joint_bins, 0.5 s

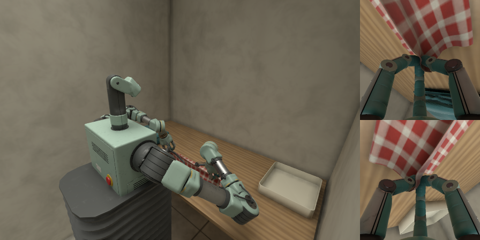R joints 46 43 -49 131 92 -132 112, 468 -213 886, 44 0 -90, 90 -1 44, 0, tips 0 -9 146, 7 4 145, -5 4 144. L joints 84 46 -99 128 81 -96 117, 480 186 888, 44 0 -90, -90 0 -44, 1, tips 0 9 145, 7 -4 144, -6 -4 145. Torso joints 355. Base. Camera -260 -601 1531, 68 64 -36, 69 -72 2

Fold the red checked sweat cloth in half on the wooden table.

146 121 122 93 160 127 118 0 128 128 128 128 128 128 128 128 128 133 119 131 91 166 139 91 0 128 128 128 128 128 128 128 128 128 128 128 128 128
